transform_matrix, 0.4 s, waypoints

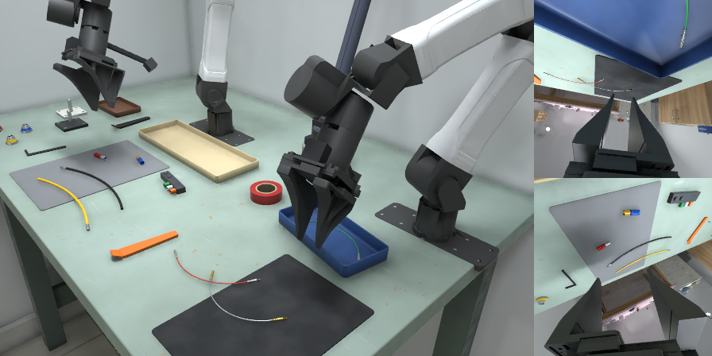R 333 -343 924, 46 33 -82, -11 94 32, 75. L 295 234 865, 66 11 -75, -15 99 1, 29. Camera 701 592 1241, -59 -66 -47, -74 67 0
right matrix: -0.881 -0.110 0.459 0.333 0.054 0.942 0.330 -0.343 -0.469 0.316 -0.825 0.924; gripper: 0.075
left matrix: -0.739 -0.154 0.656 0.295 -0.106 0.988 0.113 0.234 -0.665 0.014 -0.747 0.865; gripper: 0.029

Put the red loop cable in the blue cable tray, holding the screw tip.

left matrix: -0.703 0.275 0.655 0.355 0.207 0.961 -0.181 0.210 -0.680 0.008 -0.733 0.859
